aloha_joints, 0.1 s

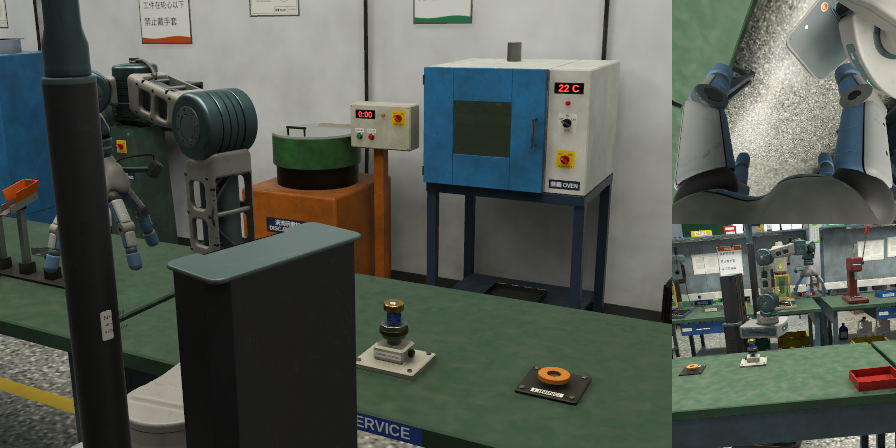R joints 68 -66 -7 97 -63 90 -29, 372 -98 290, 0 0 -100, 0 100 0, 160, tips 0 -93 158, 93 0 158, 0 93 158, -93 0 158. Torso joints 559. Base. Camera -820 564 678, 68 -69 -26, -72 -70 -2
[1.191, -1.150, -0.117, 1.690, -1.103, 1.570, -0.510, 1.00, 0.000, -0.093, 0.158, 0.093, 0.000, 0.158, 0.000, 0.093, 0.158, -0.093, 0.000, 0.158, 0.559, 0.000, 0.000, 0.000]

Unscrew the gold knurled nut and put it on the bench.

[1.199, -1.158, -0.108, 1.682, -1.104, 1.569, -0.508, 1.00, 0.000, -0.093, 0.158, 0.093, 0.000, 0.158, 0.000, 0.093, 0.158, -0.093, 0.000, 0.158, 0.559, 0.024, 0.000, -0.044]
